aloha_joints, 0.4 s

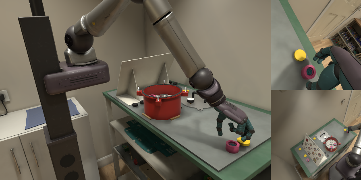R joints 65 65 15 87 49 -13 -59, 423 -479 73, 0 1 -100, 56 -83 -1, 59, tips 15 10 124, 24 84 126, 6 83 125, -10 40 66, -21 39 59. Torso joints 878. Base. Camera -138 -818 471, 45 83 -33, 86 -50 -8
[1.134, 1.141, 0.269, 1.510, 0.864, -0.219, -1.027, 0.61, 0.015, 0.010, 0.124, 0.024, 0.084, 0.126, 0.006, 0.083, 0.125, -0.010, 0.040, 0.066, -0.021, 0.039, 0.059, 0.878, 0.000, 0.000, 0.000]

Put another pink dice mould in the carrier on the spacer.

[1.116, 1.155, 0.250, 1.484, 0.890, -0.226, -1.031, 0.61, 0.015, 0.010, 0.124, 0.024, 0.084, 0.125, 0.006, 0.083, 0.125, -0.010, 0.040, 0.065, -0.021, 0.039, 0.059, 0.878, 0.000, 0.000, 0.000]
